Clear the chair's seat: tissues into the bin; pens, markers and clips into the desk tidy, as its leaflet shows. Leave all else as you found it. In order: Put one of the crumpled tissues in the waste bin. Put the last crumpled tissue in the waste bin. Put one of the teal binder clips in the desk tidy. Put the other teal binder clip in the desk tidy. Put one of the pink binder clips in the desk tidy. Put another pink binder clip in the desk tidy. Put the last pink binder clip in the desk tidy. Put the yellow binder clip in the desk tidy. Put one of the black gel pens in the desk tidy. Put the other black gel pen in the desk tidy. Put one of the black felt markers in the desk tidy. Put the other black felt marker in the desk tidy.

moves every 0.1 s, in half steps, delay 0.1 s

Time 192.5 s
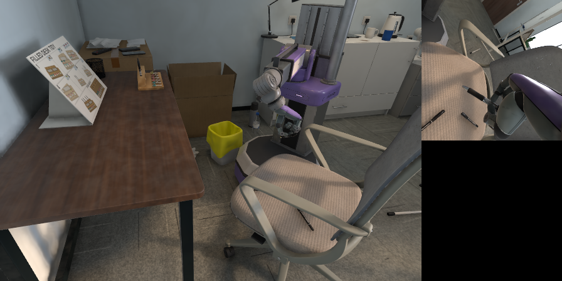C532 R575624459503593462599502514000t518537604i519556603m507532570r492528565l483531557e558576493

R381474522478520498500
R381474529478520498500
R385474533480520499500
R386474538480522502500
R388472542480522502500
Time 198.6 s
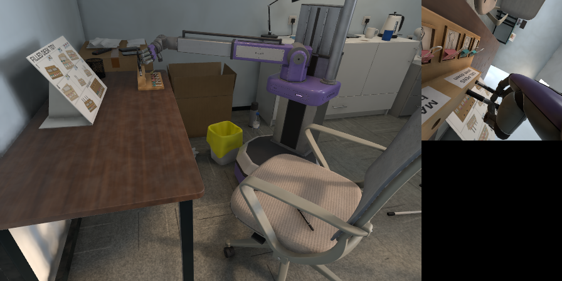C532 R404590588418529450552499414000t518538604i520556604m507532573r492529566l483531559e454573632

R500502500
R503504500
R503506500498500499500
R502506501
R500506500499500502500
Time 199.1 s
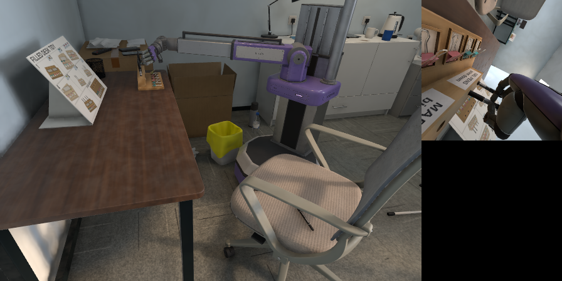C532 R404592588418529450552498415000t518538604i520556604m507532573r492529566l483531559e454575632

R502508501499500502500
R503508500497500500500
R503508500
R500508500
R500510500
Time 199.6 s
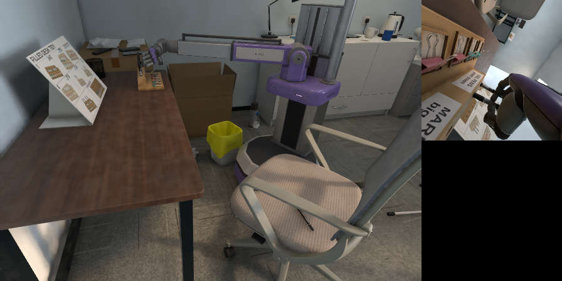C532 R404594588418527449552497415000t518538604i520556604m507532573r492529566l483531559e454578633

R503510500
R503508500t501505497i500496498m500500501r499500499
R501508498
R501506498
hold
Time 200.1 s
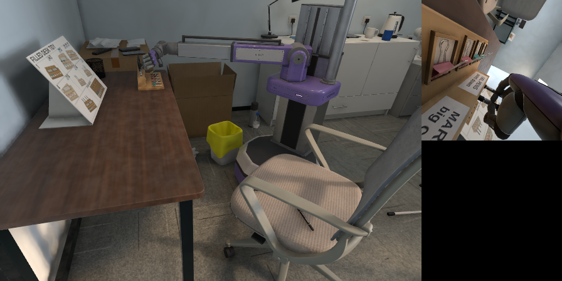C532 R404598589418527449552497415000t518537604i519556604m507532573r492529567l483531559e454581633

hold
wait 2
Rt501504497i500497498r500500499
Rt500502499i500499499l500500501
Rt500499500i500501500r500500499l500500499
Rr499500500l500500499
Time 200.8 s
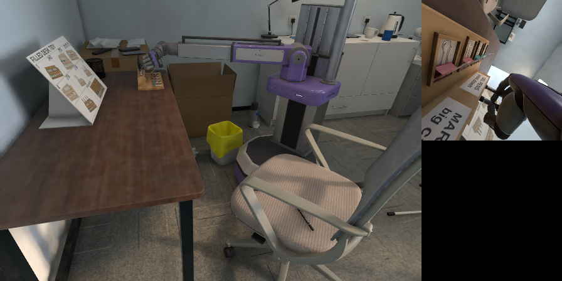C532 R404598588418528449552497415000t517537604i519557604m507532573r492529567l483531559e454581632

Rt500499500r499500500l501500500
Rt500499500i500501500r500501500l500500501
Rt500497500i499503501r501500500
Rt500494500i499507501m500500503r500500502l500500502
Rt500492500i499509501m500501503r500500505l500500505
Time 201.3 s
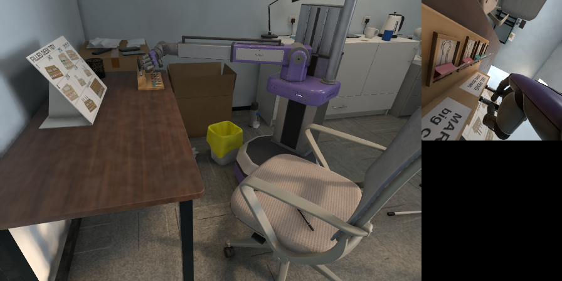C532 R404598588418527449552497415000t517534604i519559605m507532574r492530567l483531559e454581632

Rm500500506r500500506l500500504
Rt500498500m499503509r500500505l500500506
Rm499503509r499502505l500502507
Rm500501503r499502504l500502507
Rm500501503l500501502
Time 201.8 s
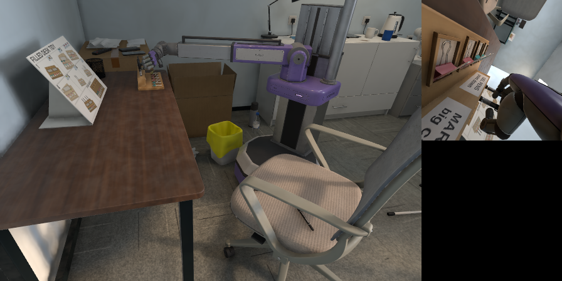C532 R404598588418528449552497415008t518528604i518568606m506535585r491531576l482532567e454581632

Rm500501502r500500501l500500502
Rl500500502
hold
R503498503t500501500i500499500
R521488512t500502499i500498499r500500499
R542474521497500500500t500501500i500499500
R558462499492496504500t500501499i500498499
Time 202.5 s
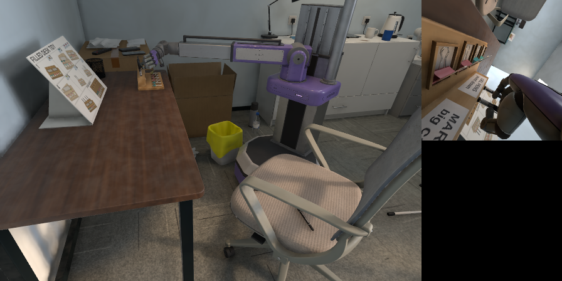C532 R407597590418527449552497414007t518529604i518566605m506536587r491531579l482532570e456580633

R565458458485492509500t501504499i501495498m500499497r500499497l501500498
R562458424477490512500t500499500i500499500m500501500r500500499l500501501
R557458405473490514500t500499501m500501501
R555458398470490514500
R557458399469488513500
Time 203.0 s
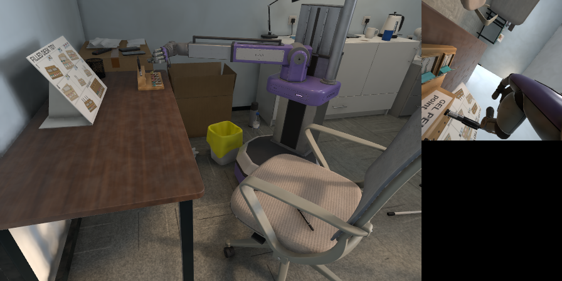C532 R423585574420510440558487420006t518530604i518565605m506536586r491532578l482532570e470579625

R560456405469488513500
R565454408466490513500
R572452412463492511500
R577452416461492510500
R582450422458494510500
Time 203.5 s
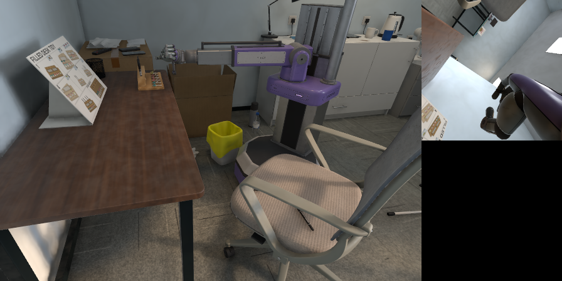C532 R441572548426482435567470432006t518530604i518565605m506536587r491532578l482533570e483584603

R585448428457496509500
R592450436455496504500
R597450445452498502500
R601452456450500498500
R602456464448500494500
